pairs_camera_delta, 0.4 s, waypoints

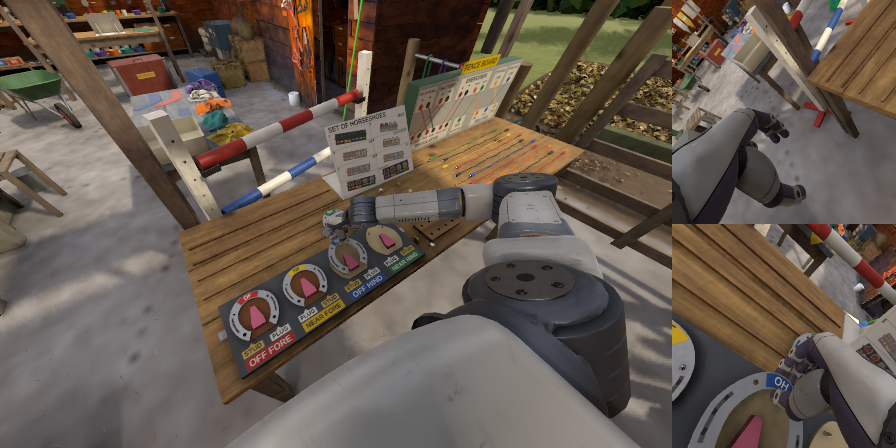R 5 55 757, 3 71 71, -56 -57 60, 13, tips 15 31 124, 21 60 126, 2 58 125, -12 52 122, -28 55 109. L -599 177 347, 0 66 75, 23 73 -64, 67, tips 15 -6 124, 24 -87 126, 6 -88 125, -10 -41 66, -22 -39 60. Base. Camera 1523, 0 -67 -75

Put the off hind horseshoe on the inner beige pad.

R: position x=-1 y=+5 z=+3 rotation rx=-3.3 ry=-4.0 rz=-2.0 grip=-13 thumb thumb_x=+4 thumb_y=+44 thumb_z=-25 index index_x=-2 index_y=-29 index_z=-14 middle middle_x=+3 middle_y=-15 middle_z=-8 ring ring_x=+0 ring_y=+1 ring_z=+0 little little_x=+0 little_y=+0 little_z=+0 | L: position x=+0 y=+0 z=+0 thumb thumb_x=+0 thumb_y=+0 thumb_z=+0 index index_x=+0 index_y=+0 index_z=+0 middle middle_x=+0 middle_y=+0 middle_z=+0 ring ring_x=+0 ring_y=+0 ring_z=+0 little little_x=+1 little_y=+0 little_z=-1 | base forward=+0 left=+0 turn_left=+0.0
